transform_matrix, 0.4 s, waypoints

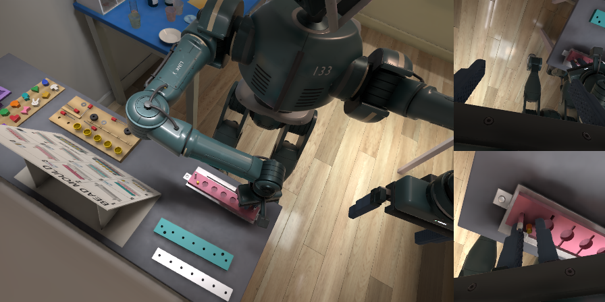R 354 37 41, 0 0 -100, 52 -85 0, 17. L 416 242 359, 0 1 -100, 0 -100 -1, 110. Base. Camera 634 -37 773, -50 -6 -86, -34 93 13
right matrix: 0.853 0.521 0.001 0.354 0.521 -0.853 -0.004 0.037 -0.001 0.003 -1.000 0.041; gripper: 0.017
left matrix: 1.000 0.000 0.000 0.416 0.000 -1.000 0.006 0.242 0.000 -0.006 -1.000 0.359; gripper: 0.110
base: 0.000 0.000 0.000

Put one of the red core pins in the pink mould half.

right matrix: 0.853 0.522 0.001 0.354 0.522 -0.853 -0.003 0.036 -0.001 0.003 -1.000 0.056
